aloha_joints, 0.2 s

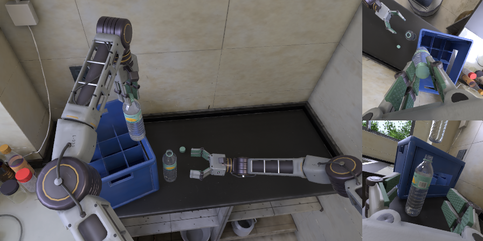R joints 72 15 -121 61 -129 -47 -151, 633 131 140, 19 98 1, 98 -19 0, 100. L joints 109 40 -86 59 95 -111 -113, 684 357 523, 0 -1 -100, -73 68 -1, 27. Torso joints 442. Camera 54 265 1088, 66 -9 -75, -12 -99 1
[1.897, 0.691, -1.495, 1.022, 1.652, -1.933, -1.966, 0.24, 1.260, 0.257, -2.113, 1.072, -2.250, -0.824, -2.628, 0.89, 0.442]

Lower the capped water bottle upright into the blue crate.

[1.905, 0.725, -1.509, 0.956, 1.623, -1.939, -2.202, 0.00, 1.259, 0.256, -2.111, 1.075, -2.248, -0.819, -2.633, 0.89, 0.441]
